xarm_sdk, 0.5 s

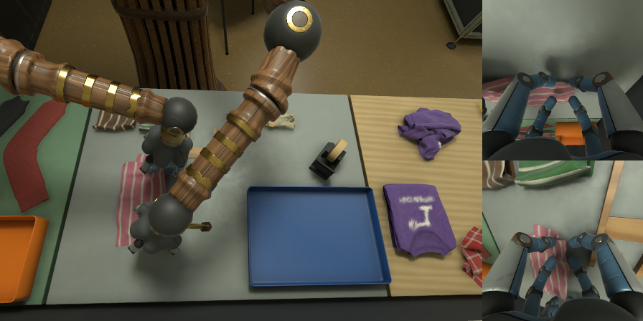R 594 75 43, 1 -32 -95, 71 67 -22, 45, tips 0 -32 179, 32 0 179, 0 32 179, -32 0 179. L 804 74 41, 0 -33 -94, 71 66 -23, 45, tips 0 32 179, 32 0 179, 0 -32 179, -32 0 179. Base. Camera 890 266 800, -37 7 -93, 1 100 7
right.set_servo_cartesian([593.6, 75.4, 43.4, -166.9, 13.3, 136.3])
right.set_gripper_position(194)
right.move_thumb(0.0, -32.0, 178.7)
right.move_index(32.0, 0.0, 178.9)
right.move_middle(-0.2, 32.2, 179.1)
right.move_ring(-32.1, 0.0, 179.0)
left.set_servo_cartesian([803.6, 74.4, 41.1, -166.2, 13.7, 136.2])
left.set_gripper_position(194)
left.move_thumb(0.0, 31.9, 178.9)
left.move_index(32.4, 0.2, 178.8)
left.move_middle(0.1, -32.2, 178.6)
left.move_ring(-31.9, 0.0, 178.8)
base.move(0.0, 0.0, 0.0)

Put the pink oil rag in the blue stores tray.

right.set_servo_cartesian([593.8, 78.7, 45.0, -167.7, 12.6, 136.1])
right.move_thumb(0.0, -32.8, 178.5)
right.move_index(31.8, 0.0, 178.9)
right.move_middle(-0.2, 32.7, 178.7)
right.move_ring(-32.2, -0.2, 179.1)
left.set_servo_cartesian([803.6, 77.6, 42.2, -167.0, 13.0, 136.0])
left.set_gripper_position(193)
left.move_index(32.8, 0.4, 179.2)
left.move_middle(0.1, -31.8, 178.3)
left.move_ring(-31.8, 0.0, 178.9)
